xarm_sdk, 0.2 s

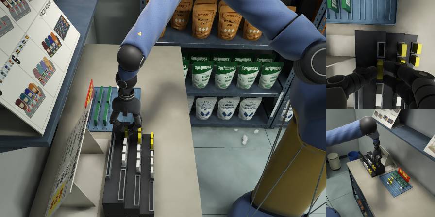R 256 -858 165, 2 -4 -100, -32 95 -4, 8, tips 0 -17 176, 15 13 178, -15 14 178. Base. Camera 947 -506 1037, -69 -20 -70, -32 95 5
arm.set_servo_cartesian([255.9, -858.4, 165.4, -177.6, 0.1, -161.2])
arm.set_gripper_position(43)
arm.move_thumb(0.0, -16.9, 175.9)
arm.move_index(15.2, 13.0, 177.8)
arm.move_middle(-15.2, 13.7, 177.9)
base.move(0.0, 0.0, 0.0)

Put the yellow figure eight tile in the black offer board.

arm.set_servo_cartesian([255.9, -858.4, 165.1, -177.5, 0.0, -161.2])
arm.set_gripper_position(31)
arm.move_thumb(0.0, -16.4, 175.9)
